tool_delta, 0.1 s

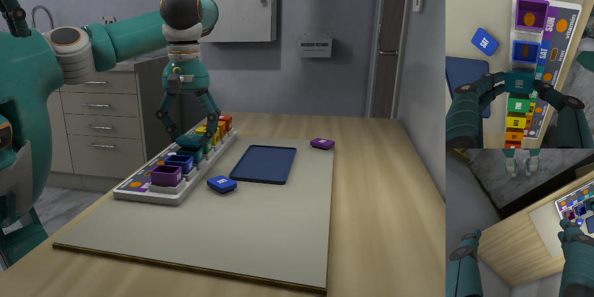R -320 3 468, 0 100 0, 68 0 73, 126, tips 0 -75 146, 12 74 147, -12 74 147. L -72 218 707, 1 100 -1, -97 1 23, 43, tips 0 30 145, 12 -30 146, -12 -30 147. Base. Camera 310, -1 33 94, 100 3 0

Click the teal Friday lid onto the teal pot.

R500500500 L493505500499500506485t500476492i500520494m500521494 B500500500
